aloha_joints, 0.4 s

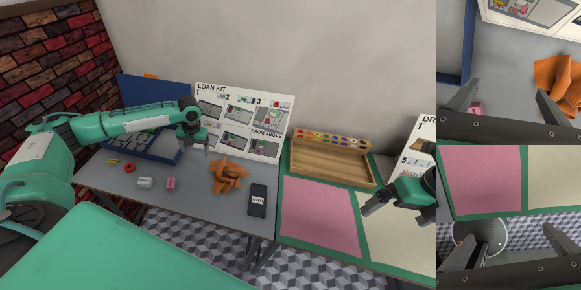R joints 88 63 -85 128 -89 93 -128, 452 -274 233, 1 0 -100, 22 -98 0, 110. L joints 60 57 -69 106 73 -90 56, 546 321 94, 0 0 -100, 16 -99 0, 92. Torso joints 666. Base. Head 24 46. Camera 128 32 657, 63 28 -73, 40 -92 0
[1.040, 0.994, -1.210, 1.857, 1.273, -1.563, 0.971, 0.84, 1.540, 1.106, -1.483, 2.226, -1.556, 1.618, -2.243, 1.00, 0.666, 0.000, 0.000, 0.000, 0.413, 0.810]

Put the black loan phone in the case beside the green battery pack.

[1.049, 0.847, -1.251, 1.956, 1.226, -1.623, 1.211, 0.84, 1.538, 1.106, -1.483, 2.226, -1.557, 1.617, -2.243, 1.00, 0.666, 0.000, 0.000, 0.000, 0.413, 0.810]
